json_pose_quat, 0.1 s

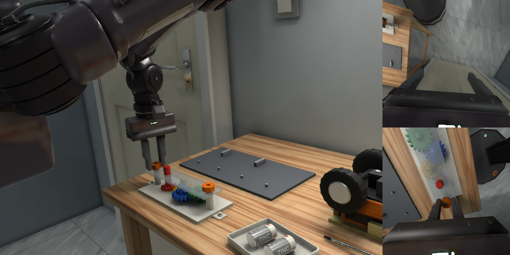R 412 -27 55, 0 0 -100, -92 38 1, 25. L 555 308 292, 0 0 -100, 0 100 0, 110. Base. Camera -135 -656 373, 71 65 -28, 65 -75 -9
{"right": {"position": [0.412, -0.027, 0.055], "rotation": [0.001, 0.556, -0.831, -0.003], "gripper": 0.025}, "left": {"position": [0.555, 0.308, 0.292], "rotation": [0.001, -0.001, -1.000, 0.000], "gripper": 0.110}, "base": [0.000, 0.000, 0.000]}

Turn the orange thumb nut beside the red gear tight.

{"right": {"position": [0.412, -0.028, 0.055], "rotation": [0.001, 0.534, -0.845, 0.002], "gripper": 0.019}, "left": {"rotation": [0.000, -0.001, -1.000, 0.000]}}
